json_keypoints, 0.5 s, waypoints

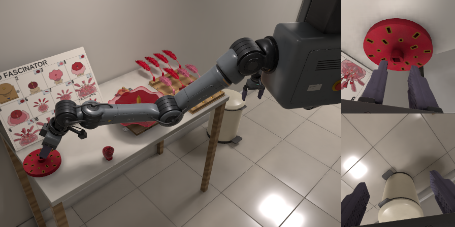R 509 -126 648, 0 0 -100, 0 100 0, 94. L 38 963 877, 11 49 -87, -97 23 0, 33. Base. Camera -804 737 1703, 75 -21 -63, -23 -97 5
{"right": {"points": [509.2, -126.0, 767.8, 509.2, -182.9, 647.8, 509.2, -68.9, 647.8]}, "left": {"points": [23.8, 904.5, 980.6, 11.6, 969.1, 876.7, 63.5, 956.8, 876.6]}, "base": [0.0, 0.0, 0.000]}

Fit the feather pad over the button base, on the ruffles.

{"right": {"points": [509.3, -126.0, 767.1, 509.3, -182.9, 647.1, 509.3, -68.9, 647.1]}, "left": {"points": [32.3, 929.6, 940.7, 20.1, 994.1, 836.7, 72.0, 981.8, 836.7]}}
